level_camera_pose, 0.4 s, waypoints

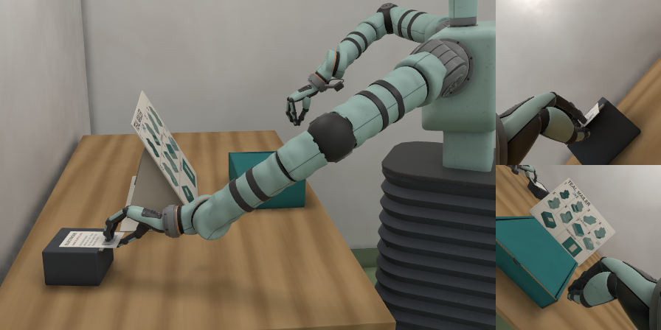R 145 427 1782, -8 100 -1, -99 -8 -12, 0, tips 12 34 104, 18 42 105, 3 41 105. L -267 523 1155, -70 71 2, 71 70 -3, 9, tips 13 -30 105, 18 -50 106, 3 -52 106. Base. Camera 600, 0 30 95, 100 0 0
R536607695492600499401492488000t500500500i500500500m500500500 L433631539430571502571570497009t500500500i500500500m500500500 B500500500

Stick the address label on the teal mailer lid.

Rt501504498i500497499 L433631539429571502571571497000t500494497i499509497m500506498
